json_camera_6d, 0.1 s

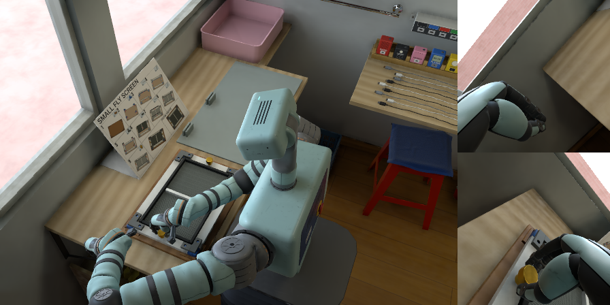R -233 278 1520, 0 66 75, -88 -36 31, 24, tips 11 20 105, 18 57 106, 3 57 105. L -412 323 1394, -8 63 77, 90 37 -21, 0, tips 12 -35 104, 18 -42 105, 4 -41 105. Base. Camera 1384, 0 -66 -75
{"right": {"position": [-0.233, 0.278, 1.520], "rotation": [-0.475, 0.659, -0.583, -0.880, -0.359, 0.311], "gripper": 0.024, "thumb": [0.011, 0.020, 0.105], "index": [0.018, 0.057, 0.106], "middle": [0.003, 0.057, 0.105]}, "left": {"position": [-0.412, 0.323, 1.394], "rotation": [0.422, -0.681, 0.598, 0.903, 0.373, -0.213], "gripper": 0.000, "thumb": [0.012, -0.035, 0.104], "index": [0.018, -0.042, 0.105], "middle": [0.004, -0.041, 0.105]}, "base": [0.000, 0.000, 0.000]}

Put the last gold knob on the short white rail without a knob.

{"right": {"position": [-0.233, 0.277, 1.520], "rotation": [-0.229, 0.729, -0.645, -0.973, -0.171, 0.152], "gripper": 0.030, "thumb": [0.011, 0.016, 0.105], "index": [0.018, 0.061, 0.106], "middle": [0.003, 0.061, 0.105]}, "left": {"position": [-0.412, 0.323, 1.394], "rotation": [0.422, -0.680, 0.599, 0.903, 0.373, -0.213], "gripper": 0.000, "thumb": [0.013, -0.039, 0.103], "index": [0.018, -0.039, 0.104], "middle": [0.004, -0.040, 0.105]}, "base": [0.000, 0.000, 0.000]}
